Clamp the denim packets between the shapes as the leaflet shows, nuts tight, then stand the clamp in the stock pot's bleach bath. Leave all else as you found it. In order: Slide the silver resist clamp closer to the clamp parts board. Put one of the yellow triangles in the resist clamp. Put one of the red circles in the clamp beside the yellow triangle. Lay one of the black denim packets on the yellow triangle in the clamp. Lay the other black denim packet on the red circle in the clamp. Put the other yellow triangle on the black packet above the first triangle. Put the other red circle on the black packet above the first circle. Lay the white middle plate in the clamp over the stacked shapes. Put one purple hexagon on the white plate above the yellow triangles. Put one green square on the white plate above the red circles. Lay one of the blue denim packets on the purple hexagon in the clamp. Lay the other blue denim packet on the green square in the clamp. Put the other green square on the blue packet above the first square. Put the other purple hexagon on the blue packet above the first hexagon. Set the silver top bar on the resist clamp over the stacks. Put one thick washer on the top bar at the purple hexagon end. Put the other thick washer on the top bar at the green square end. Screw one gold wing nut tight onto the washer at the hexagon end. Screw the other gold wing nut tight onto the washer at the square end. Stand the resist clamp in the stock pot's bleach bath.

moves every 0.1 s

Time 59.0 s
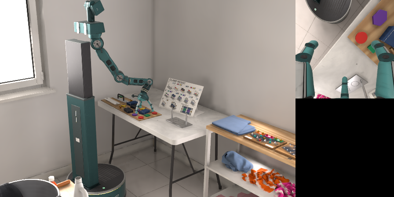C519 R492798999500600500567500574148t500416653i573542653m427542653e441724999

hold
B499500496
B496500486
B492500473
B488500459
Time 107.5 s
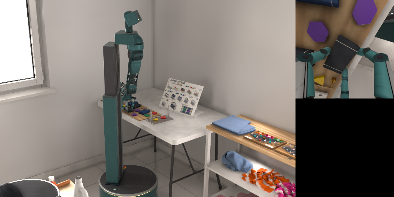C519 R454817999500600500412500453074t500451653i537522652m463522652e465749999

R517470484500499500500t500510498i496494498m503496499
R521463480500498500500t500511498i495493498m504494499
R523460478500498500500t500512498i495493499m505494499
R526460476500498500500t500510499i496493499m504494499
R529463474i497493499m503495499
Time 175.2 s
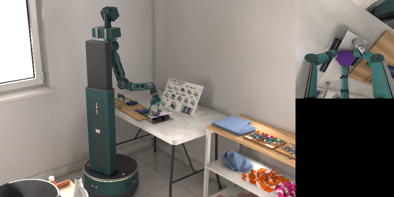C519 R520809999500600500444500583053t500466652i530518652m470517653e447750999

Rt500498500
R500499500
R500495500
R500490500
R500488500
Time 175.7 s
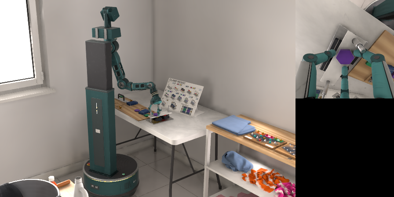C519 R520807999500600500444500583055t500464652i531518652m469518653e447750999

R500490500
R500494500
hold
hold
hold
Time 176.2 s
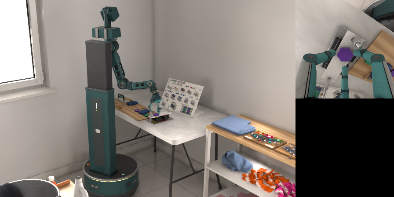C519 R520804999500600500444500583055t500464652i531518652m469518653e447750999

R496496508500497500500t500495500i504503500m496502500
R491492517500494500500
R485488528500490500500m496502500
R481484537500487500500
R477481543500485500500
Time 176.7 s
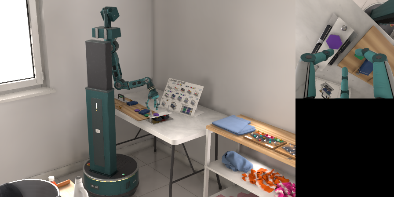C519 R513798999501600500431501572065t500459652i535520652m465520653e438753999

R476480545500484500500
R476480546500484501500
R476481546501484501500
R476482546501484501500
R476483547501484500500
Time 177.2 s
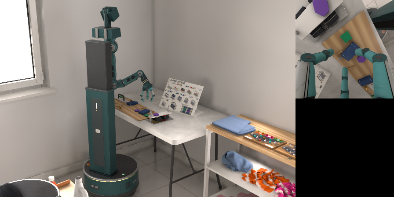C519 R500788999501600499412501548065t500459652i535520652m465520653e424754999

R475485548501483500500
R475488549501483501500
R475491549501484501500
R475494549501484501500
R475496550501483501500
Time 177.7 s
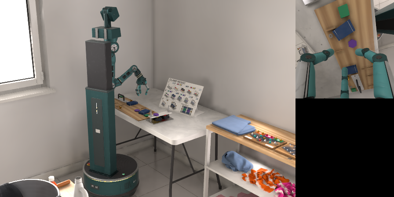C519 R486782999501600500402501519065t500459652i535520652m465520653e417754999

R475498551501484501500
R474500551501484500500
R474501551501484500500
R475501551501484501500
R475501551501484501500
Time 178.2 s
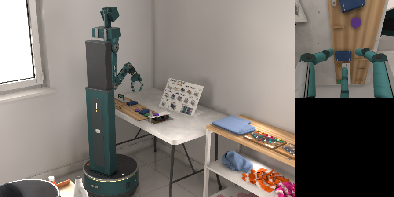C519 R472782999501600500401501489065t500459652i535520652m465520653e421754999

R475502551501484501500
R475503551501483501500
R475506551501483501500
R474510550500483500500
R475514549500483500500
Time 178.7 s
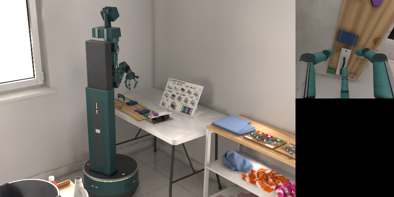C519 R458785999501600499409501458065t500459652i535520652m465520653e426754999

R476517548501483501500
R477521547501484501500
R477524546501484500500
R477526545501484500500
R477527544501484501500
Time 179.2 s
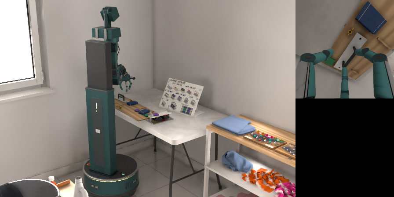C519 R445798999500600499426500433065t500459652i535520652m465520653e426751999

R478527544501483501500
R478526544501484500500
R479525542501485500500
R481523537501486500500
R486517529502489500500
